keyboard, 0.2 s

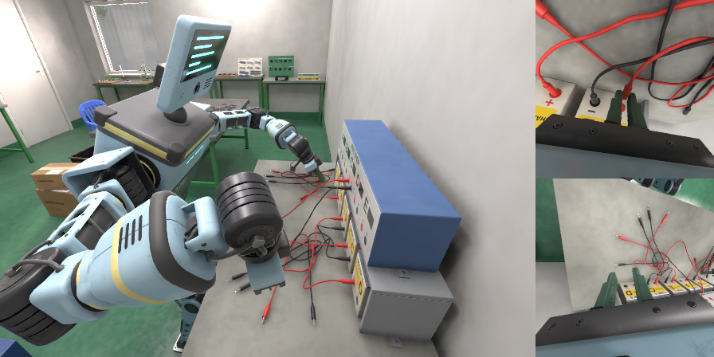R -12 378 304, 8 94 33, -25 -30 92, 28. L 246 603 1005, 58 81 -10, 14 3 99, 11. Base. Camera 1444, -1 51 86, 100 3 0

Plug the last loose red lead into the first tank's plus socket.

L> d13 r2 s2 x11
